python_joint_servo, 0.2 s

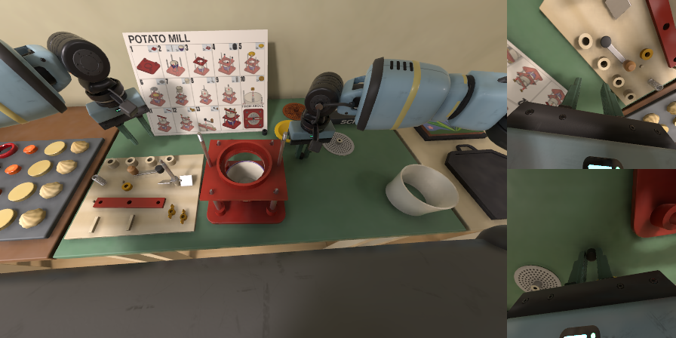R joints 123 37 -106 99 -89 77 -119, 523 -183 27, 1 -1 -100, 0 100 -1, 18. L joints 122 48 -94 88 93 -88 76, 567 297 95, 0 -1 -100, -58 81 -1, 36. Torso joints 383. Base. Head -4 56. Camera 194 -5 453, 55 -4 -83, -7 -100 0
right.servo_j([2.143, 0.642, -1.842, 1.724, -1.561, 1.343, -2.070])
right.gripper.move(0.018)
left.servo_j([2.138, 0.830, -1.641, 1.543, 1.625, -1.544, 1.330])
left.gripper.move(0.036)
torso.move(0.383)
base.move(0.000, 0.000, 0.000)
head.move(-0.065, 0.984)

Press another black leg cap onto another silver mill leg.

right.servo_j([2.205, 0.654, -1.798, 1.764, -1.505, 1.415, -2.051])
right.gripper.move(0.000)
head.move(-0.065, 0.982)
